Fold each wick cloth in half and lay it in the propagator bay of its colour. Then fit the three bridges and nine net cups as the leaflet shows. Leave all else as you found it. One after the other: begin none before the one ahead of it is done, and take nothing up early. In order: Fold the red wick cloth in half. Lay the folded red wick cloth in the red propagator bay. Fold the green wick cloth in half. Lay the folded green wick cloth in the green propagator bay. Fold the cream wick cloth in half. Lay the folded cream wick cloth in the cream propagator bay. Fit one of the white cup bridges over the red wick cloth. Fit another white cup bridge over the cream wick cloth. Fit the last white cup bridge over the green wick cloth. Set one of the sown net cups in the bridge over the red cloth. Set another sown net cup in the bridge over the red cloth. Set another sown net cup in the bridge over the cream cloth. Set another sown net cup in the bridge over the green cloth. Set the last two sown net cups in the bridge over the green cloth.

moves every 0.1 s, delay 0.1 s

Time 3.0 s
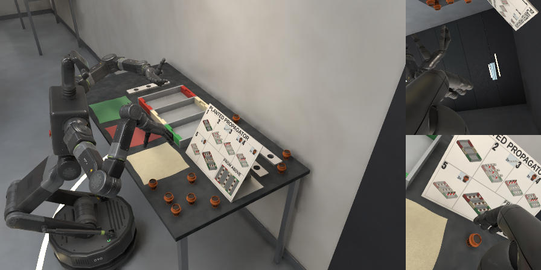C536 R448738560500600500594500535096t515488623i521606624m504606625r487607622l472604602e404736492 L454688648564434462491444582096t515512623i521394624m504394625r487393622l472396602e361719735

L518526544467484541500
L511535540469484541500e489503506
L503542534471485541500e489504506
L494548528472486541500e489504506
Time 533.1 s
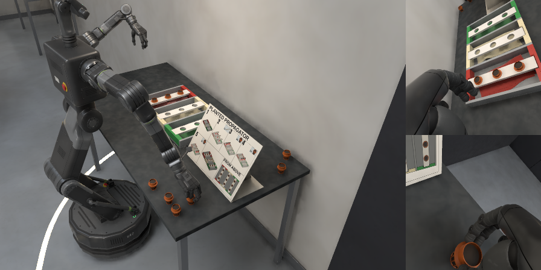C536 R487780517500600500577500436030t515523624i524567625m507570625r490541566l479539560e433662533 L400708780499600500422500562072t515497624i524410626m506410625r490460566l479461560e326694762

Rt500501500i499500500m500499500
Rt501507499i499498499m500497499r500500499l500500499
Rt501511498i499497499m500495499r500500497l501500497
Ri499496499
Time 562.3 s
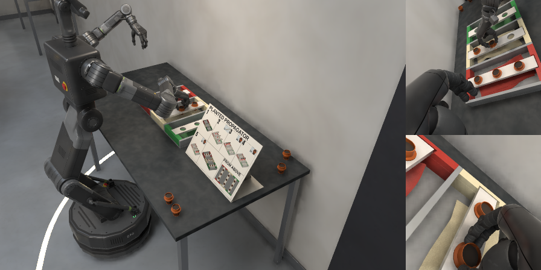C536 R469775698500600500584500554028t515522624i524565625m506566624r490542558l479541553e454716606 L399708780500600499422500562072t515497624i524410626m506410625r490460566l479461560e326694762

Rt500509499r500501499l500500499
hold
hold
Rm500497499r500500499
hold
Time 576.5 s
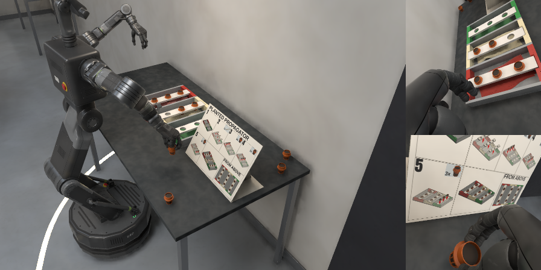C536 R463760584500600500597500477029t515524625i524567626m506570626r490542556l478541551e431659532 L399708780499600500422500562072t515497624i524410626m506410625r490460566l479461560e326694762

R496499543500491500500
R497498543501491500500
R497498543500491500500
R497498543500491500500
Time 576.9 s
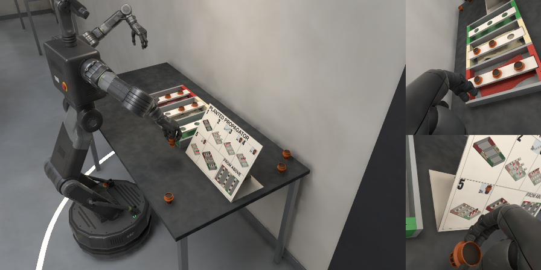C536 R461759601500600500599500489029t515524625i524567626m506570626r490542556l478541551e438671535 L399708780499600500422500562072t515497624i524410626m506410625r490460566l479461560e326694762

R496499542500491500500
R497498542500491500500
R497498542500491500500
R497498543501492499500
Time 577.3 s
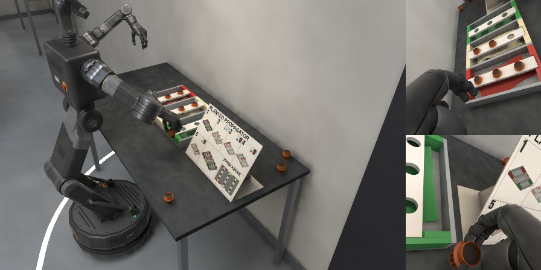C536 R460759618500600500600500501029t515524625i524567626m506570626r490542556l478541551e444684543 L400708780499600500422500562072t515497624i524410626m506410625r490460566l479461560e326694762

R496498542501492499500
R495498542500491500500t502511498r499501500
R494498542500490500500e513523534
R493499542500490500500e512520535
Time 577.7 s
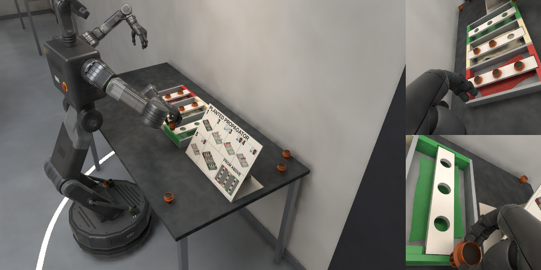C536 R459758635500600500599500513029t515524625i524567626m506570626r490542556l478541551e450697554 L400708780499600500422500562072t515497624i524410626m506410625r490460566l479461560e326694762

R492499541500490500500
R491499542500489500500
R491499541501488500500
R490498541501489499500
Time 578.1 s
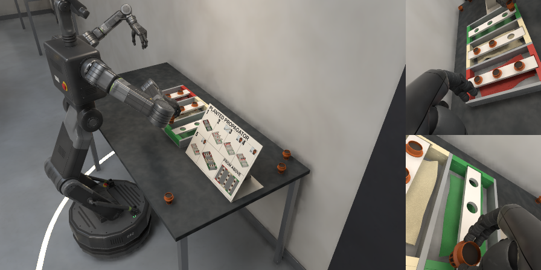C536 R456758651500600500596500527029t515524625i524567626m506570626r490543556l478541551e454705568 L400708780499600500422500562072t515497624i524410626m506410625r490460566l479461560e326694762

R490499540501489499500
R490499541500489500500e506509537
R490499541500488500500
R490499541500489500500
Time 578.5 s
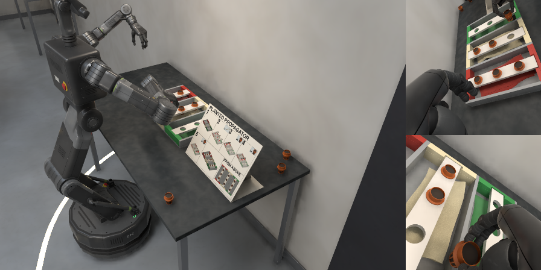C536 R453759668500600500591500541029t515524625i524567626m506570626r490543556l478541551e456710582 L399708780499600500422500562072t515497624i524410626m506410625r490460566l479461560e326694762

R491504535501491500500
R493510528501494500500
R495514519
R497514512
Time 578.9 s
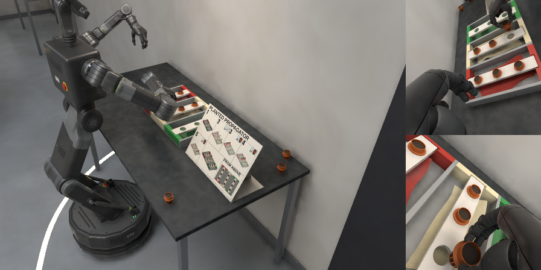C536 R450760682500600500585500553029t515524625i524567626m506570626r490543556l478541551e456713594 L399708780500600499422500562072t515497624i524410626m506410625r490460566l479461560e326694762

R498509505
hold
hold
R500499499
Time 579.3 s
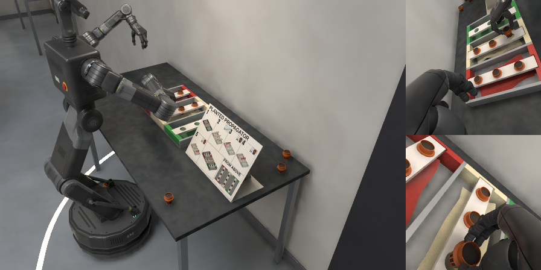C536 R449764686500600500585500553029t515524625i524567626m506570626r490543556l478541551e455716597 L399708780500600499422500562072t515497624i524410626m506410625r490460566l479461560e326694762

hold
R500500499
R499502498500499500500
R499504497t500511498
R499505497
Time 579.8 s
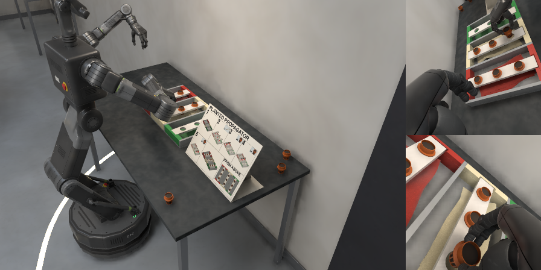C536 R449765686500600500584500554029t515524625i524567626m506570626r490543556l478541551e455716597 L399708780500600499422500562072t515497624i524410626m506410625r490460566l479461560e326694762

R499505497
R499506498
R500506499
R500505499
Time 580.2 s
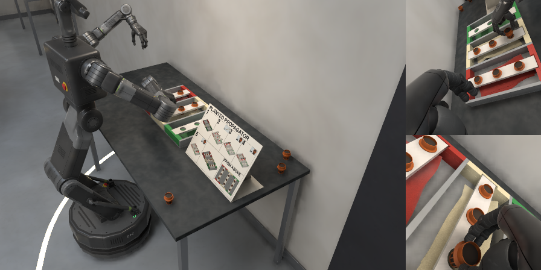C536 R448768685500600500584500554029t514524625i524567626m506570626r490543556l478541551e454717596 L399708780500600499422500562072t515497624i524410626m506410625r490460566l479461560e326694762

R499505499e500499501
R499505499
R500505499
R500505499
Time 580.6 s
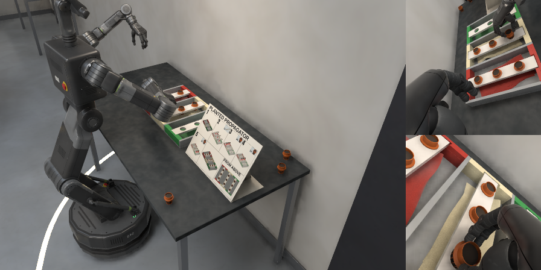C536 R448770685500600500584500554029t514524625i524567626m506570626r490543556l478541551e454717596 L399708780500600499422500562072t515497624i524410626m506410625r490460566l479461560e326694762

R500505499
R500505499
R500505499
R499505499
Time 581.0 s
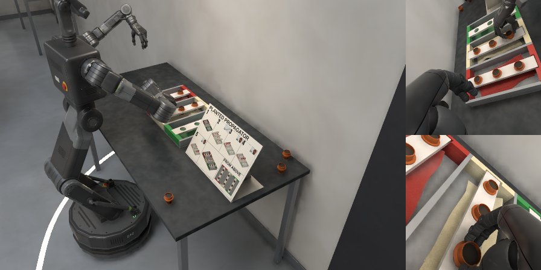C536 R449773685500600500584500554029t514524625i524567626m506570626r490543556l478541551e453718596 L399708780500600499422500562072t515497624i524410626m506410625r490460566l479461560e326694762

R499505499
R499505498
R500503498
R500499499
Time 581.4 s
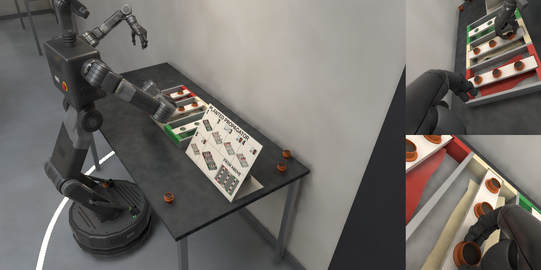C536 R448774685500600501584499554029t514524625i524566626m506570626r490543556l478541551e453719596 L399708780500600499422500562072t515497624i524410626m506410625r490460566l479461560e326694762

hold
R500499499
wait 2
Rt502511497
Rt502509498i500496499m500495498
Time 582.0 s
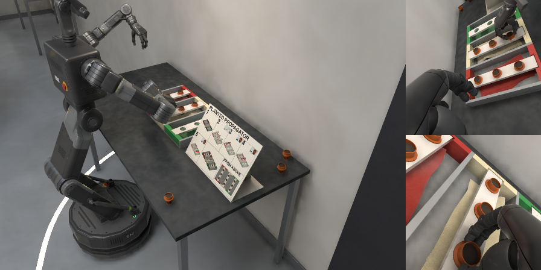C536 R448774685500600500584500554029t514524625i524566626m506570626r490543556l478541551e453719596 L399708780500600499422500562072t515497624i524410626m506410625r490460566l479461560e326694762

Rt501503500i500499500m500498500
Rt499500500i500501500m500501500
Rt499499500m500502500
Rt499498500i500502500m500503500
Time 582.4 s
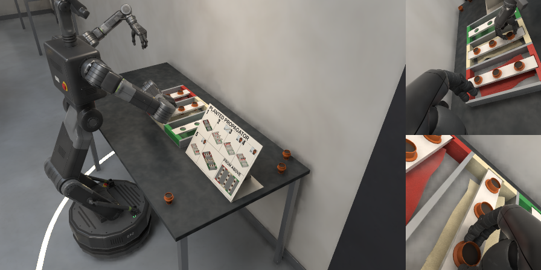C536 R448774685500600500584500554030t515524625i524567626m506570626r490543556l478541551e453719596 L399708780500600499422500562072t515497624i524410626m506410625r490460566l479461560e326694762

Rt500497500i500502500m500503500
Rt500494500i500506500m500505500r500500501l500500501
Rt501491500i500511500m500509500r500498503l500500503
Rt501492499i500510499r500498506l500499503
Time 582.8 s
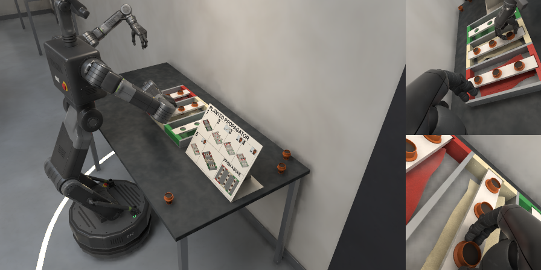C536 R448774685500600500584500554036t514521625i524570626m506574626r490543556l478541551e453719596 L399708780500600499422500562072t515497624i524410626m506410625r490460566l479461560e326694762

Rm500504499r500499504l501498505
Rr500500503l501499503
Rr500500502l500500503
Rr500500502l500500502
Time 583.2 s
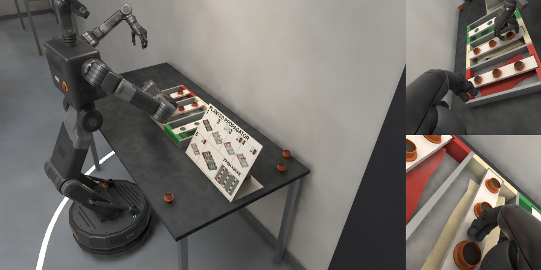C536 R448774685500600500584500554052t515513624i524580625m506581625r490541561l478540556e453719596 L399708780500600499422500562072t515497624i524410626m506410625r490460566l479461560e326694762

Rr500500502
Rr500500502l501500501
Rt500501500r500500502l501500501
hold
Rr500499501
Rr500499501l500499501
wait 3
R500499497
hold
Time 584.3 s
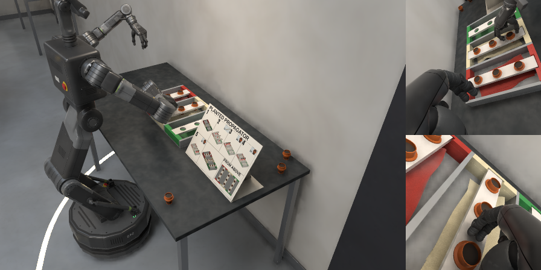C536 R448774685500600500584500554052t515513624i524580625m506580625r490540566l478539560e453719596 L399708780500600499422500562072t515497624i524410626m506410625r490460566l479461560e326694762

hold
hold
R499491499
R499481498
